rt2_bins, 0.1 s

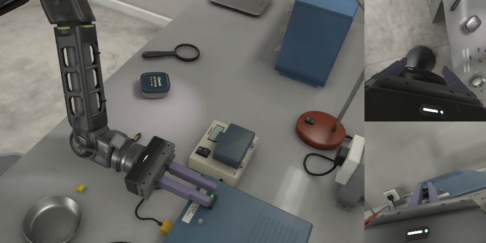R 396 -737 170, 48 -88 1, -87 -48 -13, 18. L 321 -14 323, 0 0 -100, 0 -100 0, 110. Camera 110 -1012 756, 43 55 -72, 83 -56 6

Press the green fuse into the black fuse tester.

0 129 129 126 125 136 128 255 128 128 128 128 128 128 0
